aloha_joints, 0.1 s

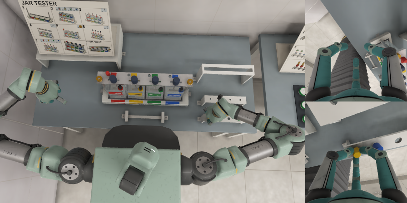R joints 75 75 -112 129 -139 77 -5, 299 -360 76, 0 0 -100, -72 -69 0, 17, tips 0 -15 148, 16 9 147, -14 8 148. L joints 112 82 -102 129 -121 117 7, 330 392 301, 0 -1 -100, 100 -2 0, 47, tips 0 31 147, 27 -16 147, -27 -16 147. Torso joints 419. Base. Camera 80 -44 1283, 24 0 -97, 3 -100 0
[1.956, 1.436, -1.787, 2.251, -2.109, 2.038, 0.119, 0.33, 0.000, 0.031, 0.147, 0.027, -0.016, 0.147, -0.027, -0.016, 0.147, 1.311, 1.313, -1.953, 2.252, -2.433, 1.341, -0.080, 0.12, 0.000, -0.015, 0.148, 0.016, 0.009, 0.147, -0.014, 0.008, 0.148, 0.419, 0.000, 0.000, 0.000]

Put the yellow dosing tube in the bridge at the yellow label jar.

[1.956, 1.435, -1.787, 2.251, -2.109, 2.038, 0.119, 0.33, 0.000, 0.031, 0.147, 0.027, -0.016, 0.147, -0.027, -0.016, 0.147, 1.314, 1.314, -1.952, 2.255, -2.431, 1.345, -0.083, 0.01, 0.000, -0.009, 0.144, 0.009, 0.005, 0.143, -0.006, 0.004, 0.143, 0.419, 0.000, 0.000, 0.000]
